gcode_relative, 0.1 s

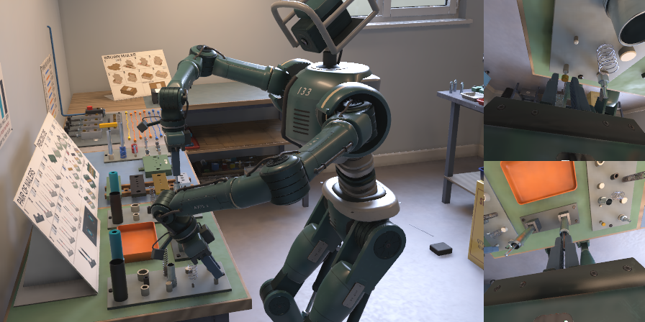R 462 -52 981, 1 0 -100, 0 -100 0, 5. L 409 253 826, -50 -1 -87, 1 -100 0, 22. Base. Camera 581 1391 1498, -20 -92 -33, -98 22 -3

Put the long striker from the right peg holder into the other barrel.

T1 G91 G1 X-0.2 Y0.8 Z-4.2 A0.0 B0.0 C0.0 S0.0
